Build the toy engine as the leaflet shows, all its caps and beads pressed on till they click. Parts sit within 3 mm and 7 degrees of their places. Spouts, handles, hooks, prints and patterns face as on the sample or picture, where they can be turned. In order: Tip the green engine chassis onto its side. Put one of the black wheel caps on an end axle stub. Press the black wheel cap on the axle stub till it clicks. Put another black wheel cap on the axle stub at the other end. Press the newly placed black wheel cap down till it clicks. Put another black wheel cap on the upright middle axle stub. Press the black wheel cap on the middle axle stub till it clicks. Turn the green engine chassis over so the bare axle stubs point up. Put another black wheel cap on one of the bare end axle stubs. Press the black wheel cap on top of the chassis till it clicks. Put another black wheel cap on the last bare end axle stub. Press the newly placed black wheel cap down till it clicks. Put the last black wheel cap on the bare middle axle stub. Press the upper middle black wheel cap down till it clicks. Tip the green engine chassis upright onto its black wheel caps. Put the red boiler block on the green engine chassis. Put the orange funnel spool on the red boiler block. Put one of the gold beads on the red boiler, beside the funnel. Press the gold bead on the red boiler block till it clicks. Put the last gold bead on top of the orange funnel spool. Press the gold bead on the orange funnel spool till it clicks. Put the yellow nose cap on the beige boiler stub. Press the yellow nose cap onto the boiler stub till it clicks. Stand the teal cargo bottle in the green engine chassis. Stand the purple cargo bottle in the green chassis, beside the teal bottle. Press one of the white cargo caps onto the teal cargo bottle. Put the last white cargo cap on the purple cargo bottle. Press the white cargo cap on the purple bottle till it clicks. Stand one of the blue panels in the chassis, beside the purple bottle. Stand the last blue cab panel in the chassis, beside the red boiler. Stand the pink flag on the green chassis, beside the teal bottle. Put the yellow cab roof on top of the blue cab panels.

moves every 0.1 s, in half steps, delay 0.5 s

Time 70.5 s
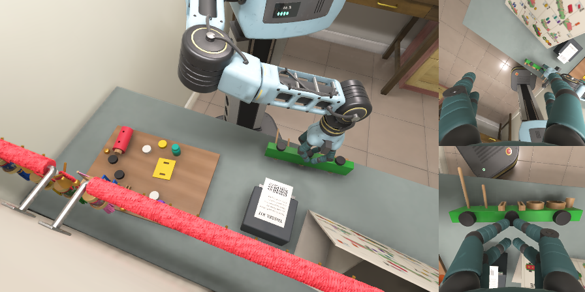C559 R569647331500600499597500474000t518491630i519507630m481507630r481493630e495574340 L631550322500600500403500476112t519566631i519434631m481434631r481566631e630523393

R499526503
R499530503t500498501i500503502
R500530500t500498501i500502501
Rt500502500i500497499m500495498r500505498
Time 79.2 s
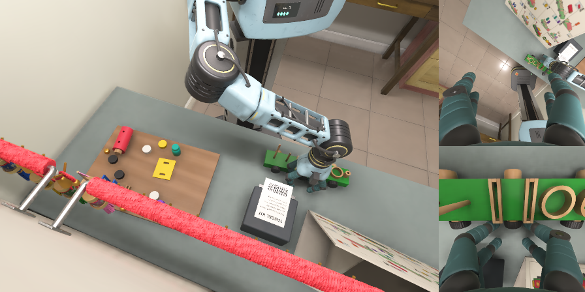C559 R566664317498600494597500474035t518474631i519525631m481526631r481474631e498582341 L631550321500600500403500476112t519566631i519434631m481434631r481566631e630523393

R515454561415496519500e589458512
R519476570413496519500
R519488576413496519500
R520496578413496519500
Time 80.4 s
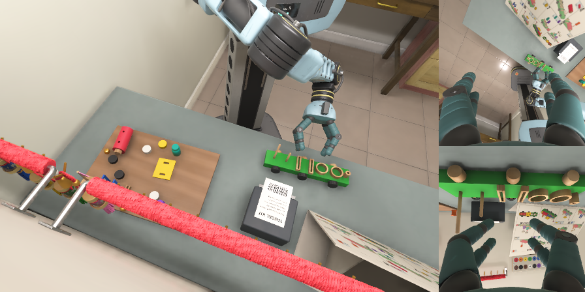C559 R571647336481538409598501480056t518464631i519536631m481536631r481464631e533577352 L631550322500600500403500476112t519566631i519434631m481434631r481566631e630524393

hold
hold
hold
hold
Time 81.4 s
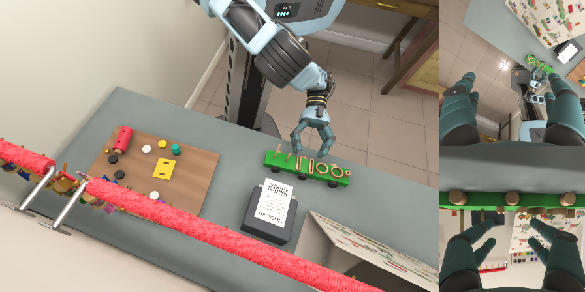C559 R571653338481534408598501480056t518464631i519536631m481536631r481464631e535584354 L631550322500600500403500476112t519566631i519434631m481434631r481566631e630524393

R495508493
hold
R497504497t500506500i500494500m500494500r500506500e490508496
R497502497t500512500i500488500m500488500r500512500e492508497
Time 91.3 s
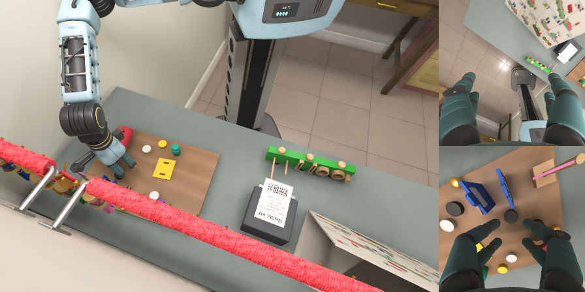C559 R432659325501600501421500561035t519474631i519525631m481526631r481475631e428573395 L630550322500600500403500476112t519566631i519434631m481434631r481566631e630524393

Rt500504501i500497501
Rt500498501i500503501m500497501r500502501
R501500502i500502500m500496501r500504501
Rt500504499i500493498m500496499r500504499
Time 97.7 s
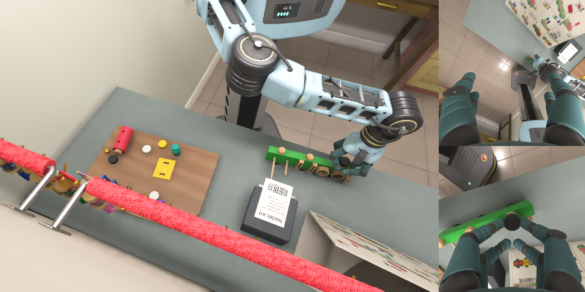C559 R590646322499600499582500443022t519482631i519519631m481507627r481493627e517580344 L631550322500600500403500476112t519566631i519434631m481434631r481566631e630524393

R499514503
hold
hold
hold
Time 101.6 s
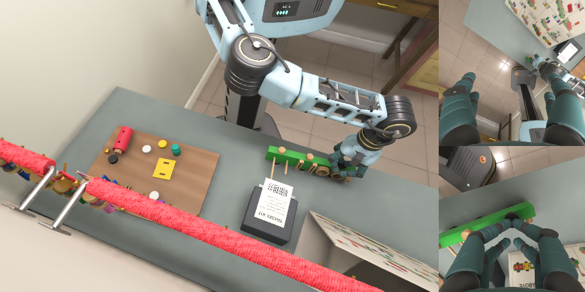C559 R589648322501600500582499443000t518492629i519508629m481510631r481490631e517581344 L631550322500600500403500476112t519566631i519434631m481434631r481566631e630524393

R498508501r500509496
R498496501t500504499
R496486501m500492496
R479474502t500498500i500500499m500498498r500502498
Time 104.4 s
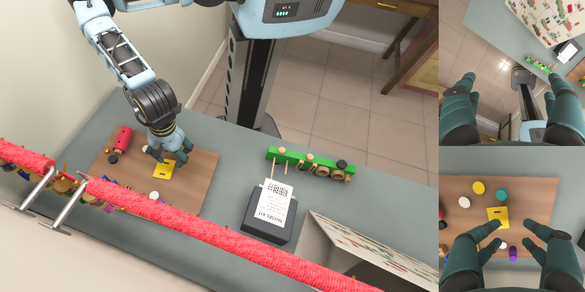C559 R464646327501600498597499476035t518475631i519526631m481526631r481474631e428573393 L630550322500600500403500476112t519566631i519434631m481434631r481566631e630523393

R385524509499490503500
R428518507
hold
hold
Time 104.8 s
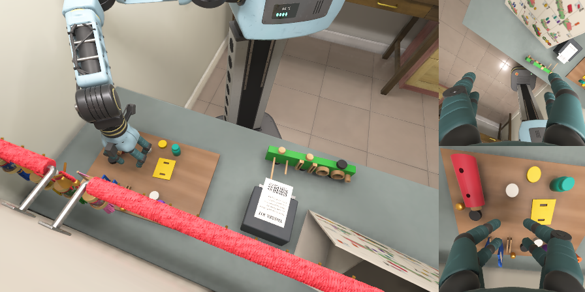C559 R436650328501600498599499483035t518475631i519526631m481526631r481474631e427573402 L630550322500600500403500476112t519566631i519434631m481434631r481566631e630524392

hold
hold
hold
R501498502
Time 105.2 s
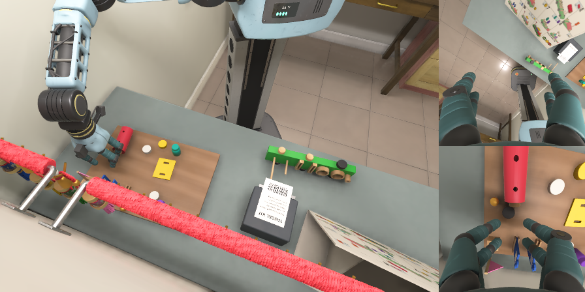C559 R422653329501600498599499487035t518475631i519526631m481526631r481474631e427573403 L630550321500600500403500476112t519566631i519434631m481434631r481566631e630524393

hold
R503496501
R505496502
hold
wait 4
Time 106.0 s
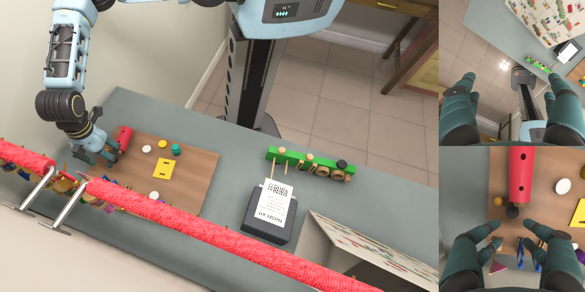C559 R421653329500600498599500488035t518475631i519526631m481526631r481474631e427573403 L630550322500600500403500476112t519566631i519434631m481434631r481566631e630524393

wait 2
R502516506501500502500
R500532506501502502500
R500546506
R501550504
R501546504
R501536504t500505500i500495500m500494500r500506500
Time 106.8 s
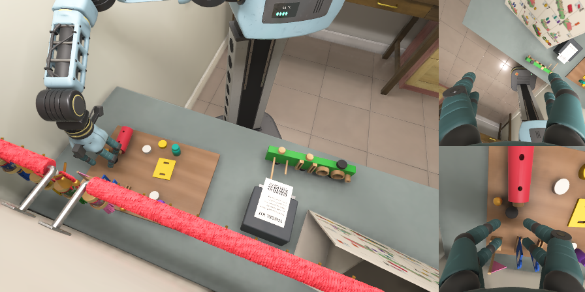C559 R421653329500600498599500487035t518475631i519526631m481526631r481474631e427573403 L630550322500600500403500476112t519566631i519434631m481434631r481566631e630524393

R501524504t500502500i500499500m500498500r500502500
R501512504t500504499i500493499m500493498r500507498
Rt500505500i500496500m500495500r500505500
R501502502t500504500
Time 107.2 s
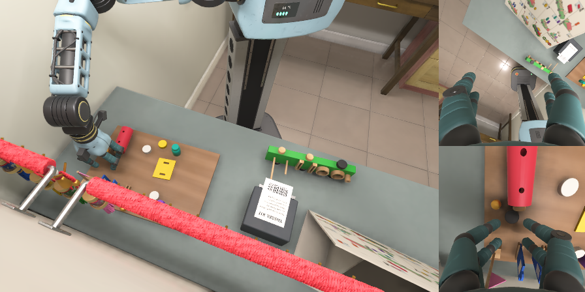C559 R421660329499600499599500487035t518475631i519526631m481526631r481474631e427573400 L630550321500600500403500476112t519566631i519434631m481434631r481566631e630524393

R501500502t500504501i500497501m500497501r500503501
Rt500498500i500501500m500496500r500504500
Rt500502499i500497499m500498499r500502499
Rt500506498i500491497m500493497r500507497
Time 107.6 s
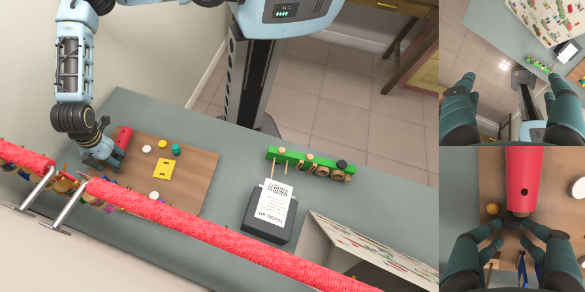C559 R421664330499600498599500487028t518478630i519522630m481521630r481479630e427574398 L630550322500600500403500476112t519566631i519434631m481434631r481566631e630524393

Rt500510497i500486495m500488495r500511495
Ri500485495r500511495
Rt500509497i500485495m500491497r500508497
Rt500509497
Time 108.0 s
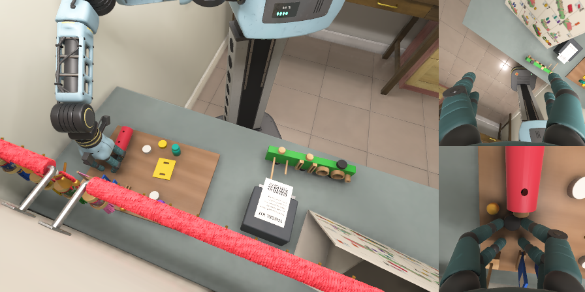C559 R421664330499600498599500487025t518480631i519521631m481517631r481483631e427574398 L631550322500600500403500476112t519566631i519434631m481434631r481566631e630524393

R501496502i500486496m500498499r500502500
R501474502t500508498i500488497m500499500r500501501
R510448503t500507498i500489497m500501500r500500501
R546430503t500505499i500492498m500503501r500497501
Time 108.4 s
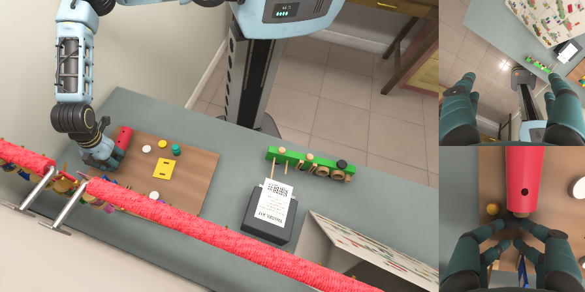C559 R421664330499600499599500487022t518482630i519520630m481507627r481493626e427574398 L630550322500600500403500476112t519566631i519434631m481434631r481566631e630524393

R588428506500502500500m500503501
R630438507500504500500e501498513
R655448505e502502495
R668456507500506500500e504506477
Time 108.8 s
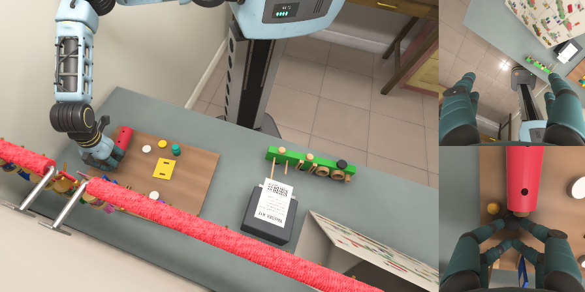C559 R421662329499600498599500487022t518482630i519520631m481507627r481492628e427573400 L630550321500600500403500476112t519566631i519434631m481434631r481566631e630524393

R675460506e505506459
R677464507501506497500
R677468507
R678472509501504497500
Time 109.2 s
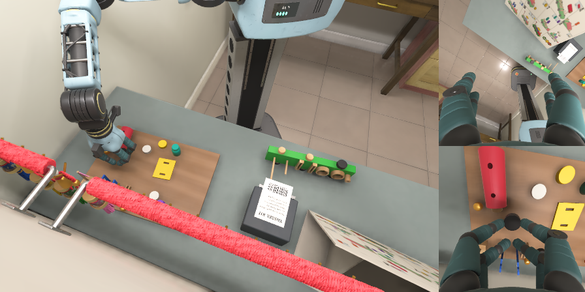C559 R438652330499600498599501485023t518481631i519520631m481509628r481490628e427572403 L631550322500600500403500476112t519566631i519434631m481434631r481566631e630524393

R680478508500504500500
R682482510500506500500
R682488510
R682492510501506497500e579502363
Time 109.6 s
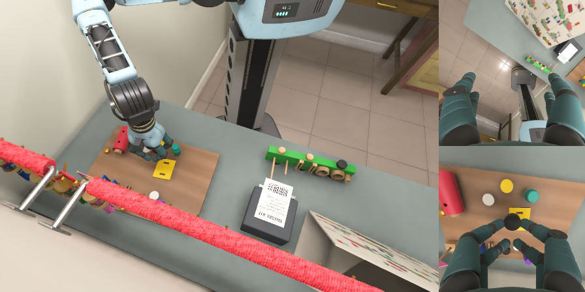C559 R465646330499600498598501482023t518481631i519520631m481509628r481490628e428573396 L630550322500600500403500476112t519566631i519434631m481434631r481566631e630524393

R682496510
R682500510499506498500
R682502510
R680504510499506498500
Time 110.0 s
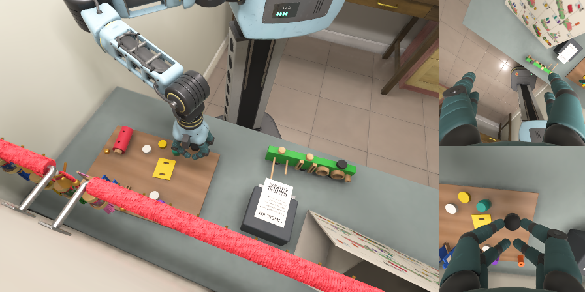C559 R493643331498600498598502480023t518481631i519520631m481509628r481490628e434574378 L630550321500600500403500476112t519566631i519434631m481434631r481566631e630524393

R673506509e645510410
R646510511e627510435
R613514509499502496500e603510457
R569512507
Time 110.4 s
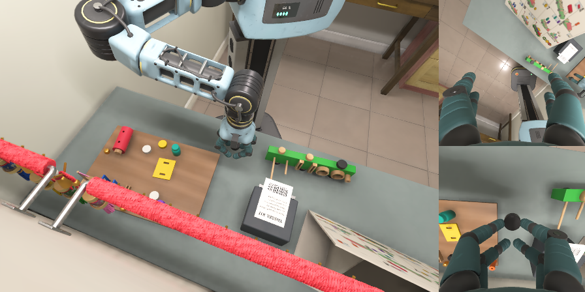C559 R521643331498600498597502477023t518481631i519520631m481509628r481490628e450575357 L631550321500600500403500476112t519566631i519434631m481434631r481566631e630524393

R536508505
hold
hold
hold
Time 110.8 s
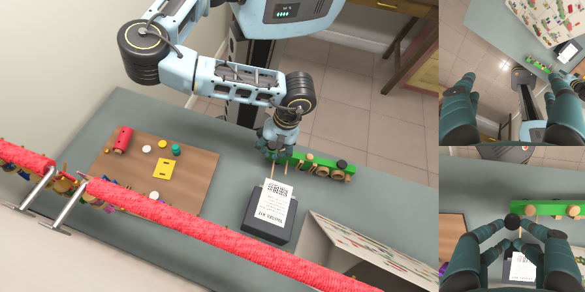C559 R544644332498600499597502475023t518482631i519520631m481509628r481490628e471577345 L631550321500600500403500476112t519566631i519434631m481434631r481566631e630524393

hold
hold
hold
hold
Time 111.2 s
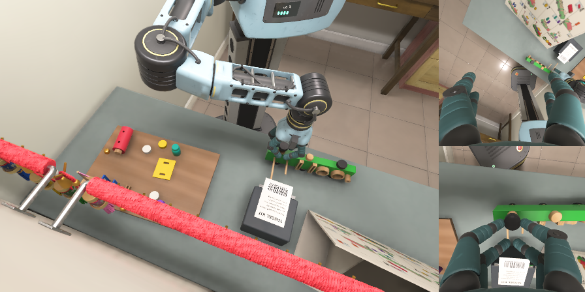C559 R549645333499600498597500475023t518482631i519520631m481509628r481490628e475577343 L631550322500600500403500476112t519566631i519434631m481434631r481566631e631523393

R498500501
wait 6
R499508503501500502500t500508497i500486495m500495498r500505498
R500516504t500512496i500480493m500490496r500511496
R500520504r500510496
R499518503t500513495i500479492m500492496r500509496
R499516503
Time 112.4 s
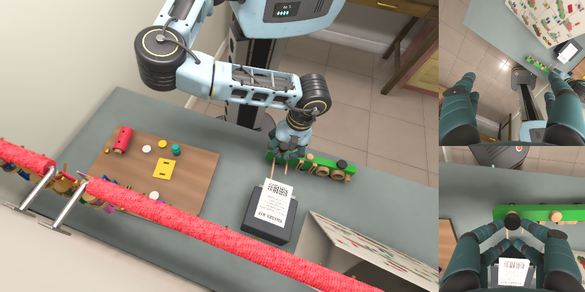C559 R549645332499600498597500475023t518482631i519520631m481509628r481490628e474577344 L631550322500600500403500476112t519566631i519434631m481434631r481566631e631523393

R498516501
R499516503
R499514503t500511497i500483494m500495498r500505498
R499510503t500507499i500489497m500500501r500499501
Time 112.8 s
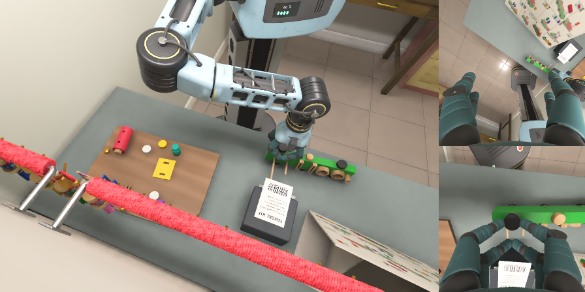C559 R549648333499600499597501475021t518482630i519519631m481506627r481494627e475579343 L631550321500600500403500476112t519566631i519434631m481434631r481566631e631523393

Rt500508498i500487496m500499500r500501500
Rt500510497i500484494m500496498r500504498
Rt500511496i500482494m500494497r500506497
Rt500512496i500481493m500492496r500508496
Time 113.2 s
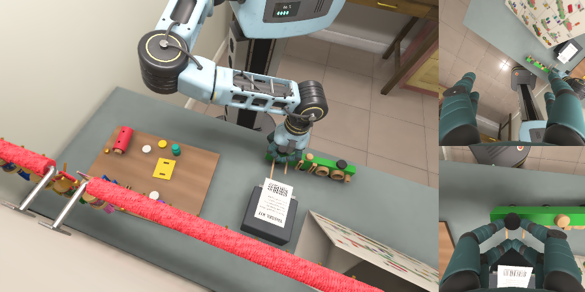C559 R549650333499600498597501475021t518482630i519520631m481506627r481494627e475580344 L631550322500600500403500476112t519566631i519434631m481434631r481566631e631523393

Rt500513495i500480492m500492496r500508496
hold
R499500503t500512496
R499496503t500509497i500485494m500494497r500506497
R499494503t500503499i500495498m500498499r500502499
R501494502t500499500i500501500m500501500r500499500
R501494502t500497500i500503500m500503500r500497500
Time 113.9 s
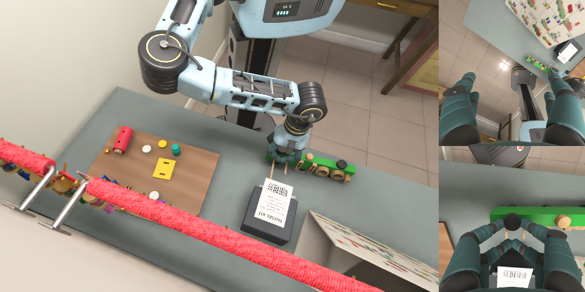C559 R549651333499600499597501475021t518483630i519520631m481506627r481494627e475580344 L631550322500600500403500476112t519566631i519434631m481434631r481566631e631523393

R501492502t500495500i500504500m500505500r500495500
R499486503t500494500i500505500m500512502r500488502
R499480503i500503500m500513503r500487503
R501474502t500499501i500499500m500512503r500489503
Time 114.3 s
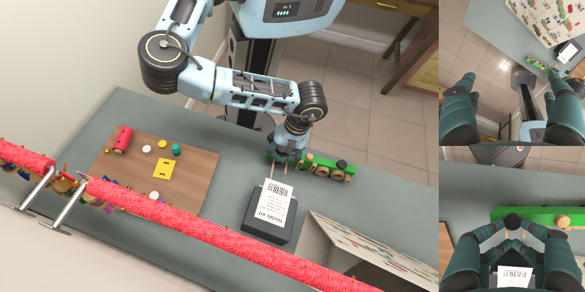C559 R549650333499600499597501475023t518482630i519521631m481507627r481493627e475580344 L631550321500600500403500476112t519566631i519434631m481434631r481566631e631523393

R501474502t500505500i500494500m500498502r500502502
Rt500511500i500489500m500491501r500509501
Rt500512500i500489500
R499498503t500510500i500489500m500496500r500504500
